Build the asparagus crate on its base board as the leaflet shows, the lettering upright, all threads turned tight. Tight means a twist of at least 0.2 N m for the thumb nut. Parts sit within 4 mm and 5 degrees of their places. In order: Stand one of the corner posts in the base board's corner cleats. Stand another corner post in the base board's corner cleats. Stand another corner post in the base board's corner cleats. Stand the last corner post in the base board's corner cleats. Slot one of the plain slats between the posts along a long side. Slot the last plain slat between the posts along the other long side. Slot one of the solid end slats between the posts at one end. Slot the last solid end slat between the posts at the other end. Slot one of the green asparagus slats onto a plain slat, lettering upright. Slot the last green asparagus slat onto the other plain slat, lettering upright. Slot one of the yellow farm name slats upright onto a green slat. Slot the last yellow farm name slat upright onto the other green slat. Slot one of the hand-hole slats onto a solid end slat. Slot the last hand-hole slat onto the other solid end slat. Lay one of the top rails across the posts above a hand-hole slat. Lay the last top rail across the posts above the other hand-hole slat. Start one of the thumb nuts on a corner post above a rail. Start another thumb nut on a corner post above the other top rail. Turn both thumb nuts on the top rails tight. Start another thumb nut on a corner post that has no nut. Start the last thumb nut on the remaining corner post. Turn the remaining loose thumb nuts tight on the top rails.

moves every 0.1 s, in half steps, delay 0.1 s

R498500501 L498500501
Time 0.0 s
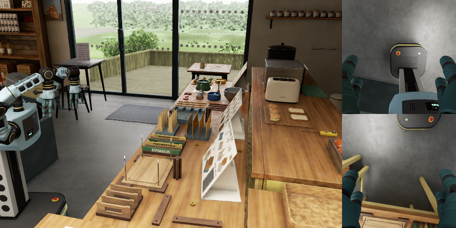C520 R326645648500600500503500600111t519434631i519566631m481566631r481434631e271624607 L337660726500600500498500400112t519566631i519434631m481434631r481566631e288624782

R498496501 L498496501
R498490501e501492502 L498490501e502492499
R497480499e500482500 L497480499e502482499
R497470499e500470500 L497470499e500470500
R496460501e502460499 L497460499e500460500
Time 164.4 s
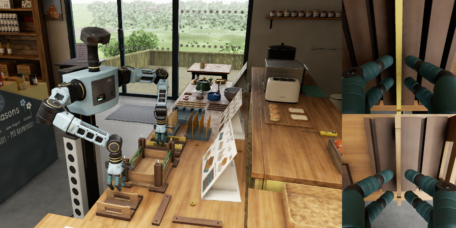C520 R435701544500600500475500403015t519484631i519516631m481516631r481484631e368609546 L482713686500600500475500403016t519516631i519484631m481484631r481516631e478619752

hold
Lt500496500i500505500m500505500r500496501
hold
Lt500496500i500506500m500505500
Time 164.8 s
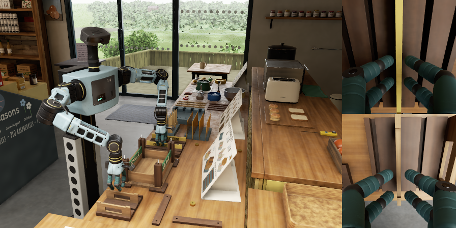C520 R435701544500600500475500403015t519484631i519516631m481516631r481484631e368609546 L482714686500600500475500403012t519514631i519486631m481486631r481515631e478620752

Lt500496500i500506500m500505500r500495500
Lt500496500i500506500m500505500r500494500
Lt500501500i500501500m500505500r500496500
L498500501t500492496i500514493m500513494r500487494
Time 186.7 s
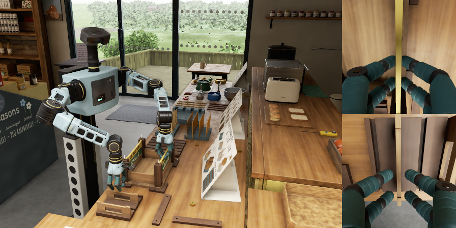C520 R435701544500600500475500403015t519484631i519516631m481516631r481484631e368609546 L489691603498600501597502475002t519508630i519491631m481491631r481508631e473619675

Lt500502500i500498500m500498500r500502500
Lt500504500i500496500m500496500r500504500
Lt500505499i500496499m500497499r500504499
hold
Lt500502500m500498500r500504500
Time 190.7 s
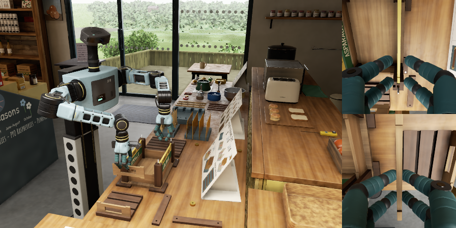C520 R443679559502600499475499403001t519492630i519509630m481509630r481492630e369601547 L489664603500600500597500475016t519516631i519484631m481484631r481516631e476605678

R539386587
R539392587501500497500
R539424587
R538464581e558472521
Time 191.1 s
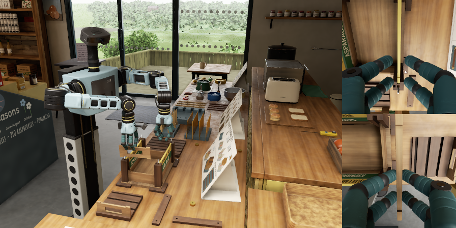C520 R449661572504600499475500403001t519492630i519509630m481509630r481492630e375595549 L489664603500600500597500475016t519516631i519484631m481484631r481516631e476605678

R527526561e552496516
R517570539501500497500e544514511
R506584520e529528504
R501572509
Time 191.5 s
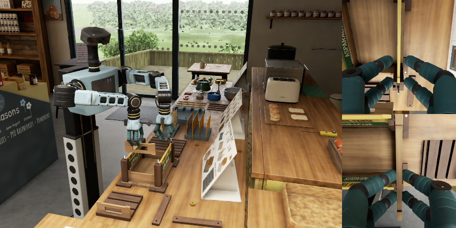C520 R454665582504600498475499403001t519492630i519509630m481509630r481492630e383593551 L489664603500600500597500475016t519516631i519484631m481484631r481516631e476605678

R498546504t500520489m500468478
hold
R498506504500500500500
R499500503
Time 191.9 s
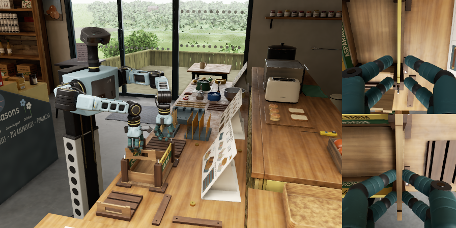C520 R454672582505600499475500403001t519492630i519509630m481509630r481492630e385596551 L489664602500600500597500475016t519516631i519484631m481484631r481516631e476605678

hold
hold
R499500503
R501502504498500501500
R502504503
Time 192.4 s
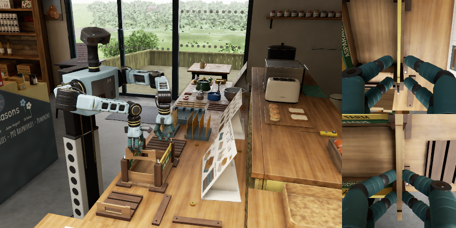C520 R454673582505600499475500403001t519492630i519509630m481509630r481492630e385596551 L489664603500600500597500475016t519516631i519484631m481484631r481516631e476605678

R502504503498498501500
R502504503
R499506503
R499508503
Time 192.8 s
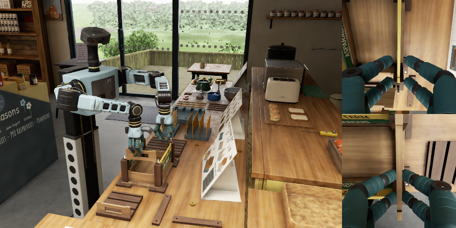C520 R455674582504600498476499403001t519492630i519509630m481509630r481492630e386596552 L489664603500600500597500475016t519516631i519484631m481484631r481516631e476605678

R498508504
R498506504
R497504502499500503500
R497504502501500504500
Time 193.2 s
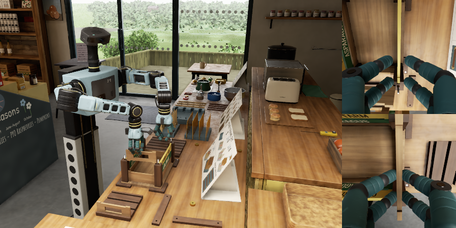C520 R455675582504600498476499403001t519492630i519509630m481509630r481492630e387597552 L489664603500600500597500475016t519516631i519484631m481484631r481516631e476605678

R499506503501500504500
R502510503502500506500
R504514502
R501512502501500504500
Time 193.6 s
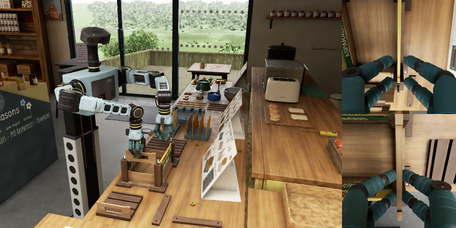C520 R455676582501600499476499403001t519492630i519509630m481509630r481492630e388597552 L489664603500600500597500475016t519516631i519484631m481484631r481516631e476605678

hold
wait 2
R499498503
Rt499519490
R499508503
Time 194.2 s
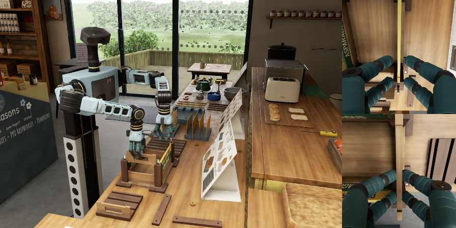C520 R455678582499600499476499403001t519492630i519509630m481509630r481492630e389598552 L489664603500600500597500475016t519516631i519484631m481484631r481516631e476605678

R499526503
R499546503
R499560503
R499560503
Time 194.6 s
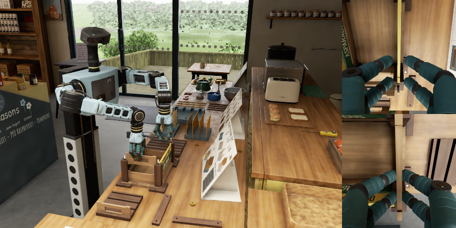C520 R455681582499600499476499403001t518492630i519509630m481509630r481492630e390600553 L489664603500600500597500475016t519516631i519484631m481484631r481516631e476605678

R499548503
R498532501
hold
hold
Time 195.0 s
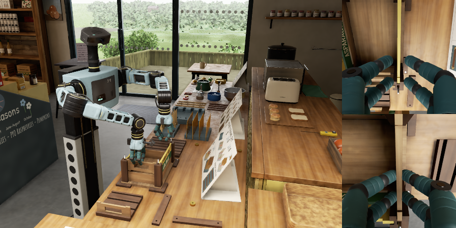C520 R455690582499600499476499403001t518492630i519509630m481509630r481492630e392604553 L489664602500600500597500475016t519516631i519484631m481484631r481516631e476605678

hold
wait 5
R499500503t500510496i500482491m500482491r500517491
Rt500501500i500500499m500499500r500499500
Rt500498500i500502500m500502500r500498500
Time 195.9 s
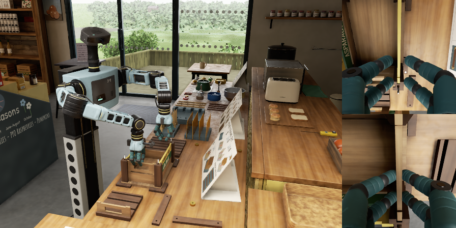C520 R455691582499600499476499403002t518491630i519509630m481509630r481491630e392604553 L489664603500600500597500475016t519516631i519484631m481484631r481516631e476605678

Rt500496500i500504500m500504500r500496500
R498502501
hold
Rt500498500i500502500m500502500r500497500
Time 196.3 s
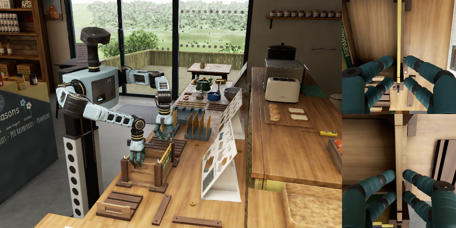C520 R455691582499600499476499403009t518487630i519513631m481513631r481487631e392604553 L489664603500600500597500475016t519516631i519484631m481484631r481516631e476605678

Rt500498500i500502500m500502500
R499490503m500502500
R499474503t500498500r500498500
R497452495
R492428484t500499500e476466492
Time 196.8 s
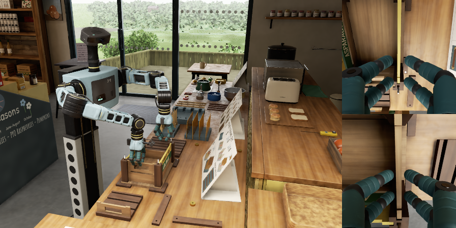C520 R455689582499600499476499403014t518485630i519515631m481515631r481485631e392604553 L489664603500600500597500475016t519516631i519484631m481484631r481516631e476605678

R480434460t500500501i500501501
R467464430t500500501
R458500405
R453526392
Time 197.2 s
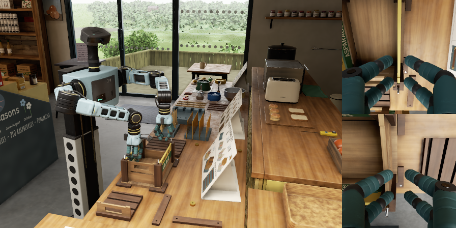C520 R452681574500600499476499403015t518484631i519516631m481516631r481484631e386599551 L489664603500600500597500475016t519516631i519484631m481484631r481516631e476605678

R453540387500502500500
R450544387
R450546387
R451544388e461518493
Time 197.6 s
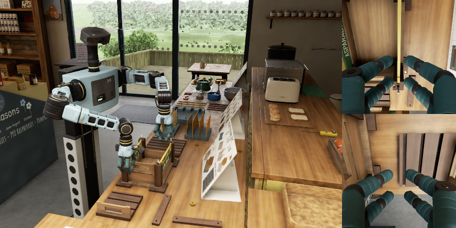C520 R444687556500600500475500403016t518484631i519516631m481516631r481484631e375603547 L489664602500600500597500475016t519516631i519484631m481484631r481516631e476605678

R451544388
R451544388
R452542390
R454542396500500500500
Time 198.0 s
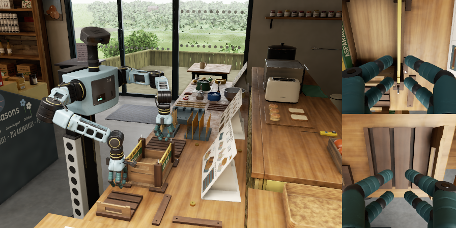C520 R436694537500600500475500403016t518484631i519516631m481516631r481484631e368606546 L489664603500600500597500475016t519516631i519484631m481484631r481516631e476605678

R459534412
R468526432
R480516456
hold
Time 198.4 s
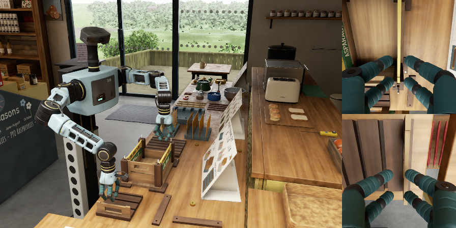C520 R430700523500600501475501403016t518484631i519516631m481516631r481484631e366610546 L489664602500600500597500475016t519516631i519484631m481484631r481516631e476605678

hold
hold
hold
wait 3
R501496504
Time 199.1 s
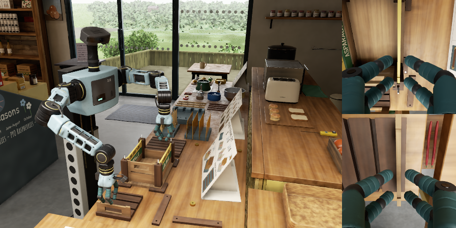C520 R429701521500600500475500403016t518484631i519516631m481516631r481484631e366610546 L489664602500600500597500475016t519516631i519484631m481484631r481516631e476605678

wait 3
R497508502
R495518503
R495528503
R495532503
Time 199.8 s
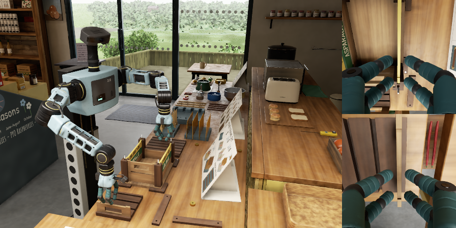C520 R429702521500600500475500403016t518484631i519516631m481516631r481484631e366611546 L489664603500600500597500475016t519516631i519484631m481484631r481516631e476605678

R497532502499500498500
R498528504
R499518503
R499508503
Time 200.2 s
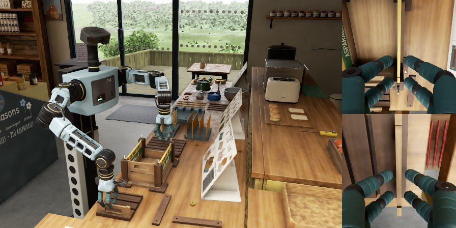C520 R429708521500600500475500403016t518484631i519516631m481516631r481484631e368613546 L489664602500600500597500475016t519516631i519484631m481484631r481516631e476605678

hold
Rt500506500i500494500m500496501r500504501
hold
Ri500494499m500495500r500504500
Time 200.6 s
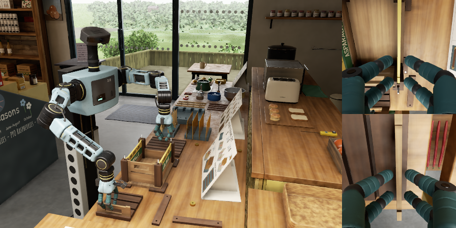C520 R429709521500600500475500403014t518485631i519516632m481515631r481484631e368614546 L489664603500600500597500475016t519516631i519484631m481484631r481516631e476605678

Rt500506500i500494500m500494500r500506500
Rt500501500i500499500m500494500r500506500
Rm500499500
Rt500507497i500490496m500491496r500507497
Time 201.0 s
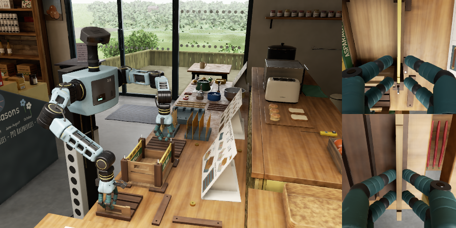C520 R429709521500600500475500403005t518490632i519511632m481511632r481489632e368613546 L489664603500600500597500475016t519516631i519484631m481484631r481516631e476605678

Rt500516492i500477488m500478488r500520489
Rt500523487i500466478m500467478r500531479
Rt500524486i500465476m500465476r500533477
Ri500465476
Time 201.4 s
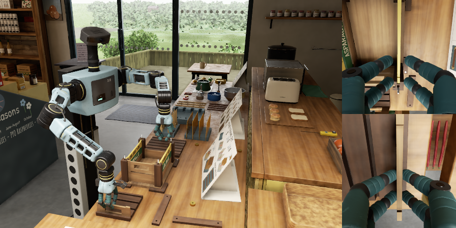C520 R429709521500600500475500403001t518492631i519510631m481509631r481491631e368614546 L489664602500600500597500475016t519516631i519484631m481484631r481516631e476605678

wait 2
R499480503 L503502519
R499458503 L509508538
R499424506e481468496 L516514566
R500394507 L523522591
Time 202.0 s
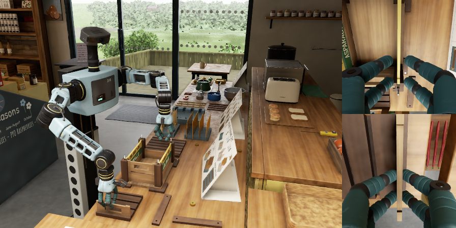C520 R429707521500600500475500403001t518492631i519510631m481509631r481492631e367613546 L489665604500600500597500475016t519516631i519484631m481484631r481516631e477605681

R501374512 L529526611
R502364518 L533530623
R507360529 L533530627
R511362541e488478501 L533532627e524502614
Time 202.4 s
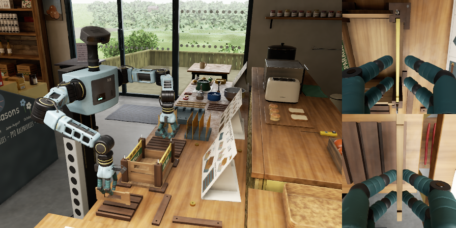C520 R429688522501600499475500403001t518492631i519510631m481509631r481492631e361606546 L494669620500600500597500475016t519516631i519484631m481484631r481516631e485605696

R518370558e491466504 L534532629
R523384576 L534532629
R530406598500500500500 L534532629
R535432616 L534536629
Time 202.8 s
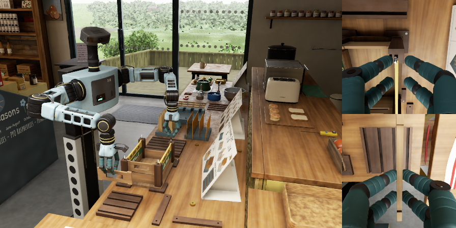C520 R432667530501600499475500403001t518492631i519510631m481509631r481492631e357601546 L500674640500600499597500475016t519516631i519484631m481484631r481516631e488606716

R539462628 L533542627
R541486636e548476504 L533548623
R543502638502500499500e559478506 L531558617
R543510638e569478509 L527570607
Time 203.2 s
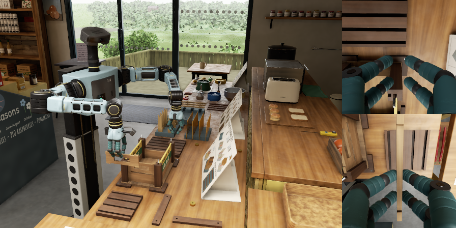C520 R438659549501600499475499403001t518492631i519510631m481509631r481492631e361597547 L506681661500600500597500475016t519516631i519484631m481484631r481516631e486608733

R543512638e576480512 L521584587
R542514641e583482516 L516590566
R542514641502500499500e589484522 L509580542
R542516641e598486530 L504562524
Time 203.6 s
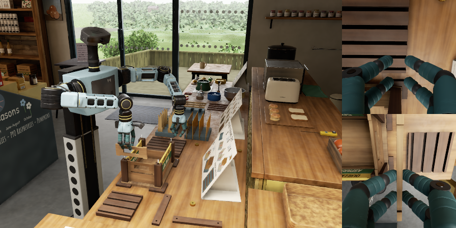C520 R446661571501600499475499403001t518492631i519510631m481509631r481492631e373594548 L510693676499600500597501475016t519516631i519484631m481484631r481516631e483612743

R542514641501500497500e601486538 L500536510
R542516641502500496500t500522488m500466476e605490548
R542514641e606494556 L498506501
R542514641502500496500e603498563
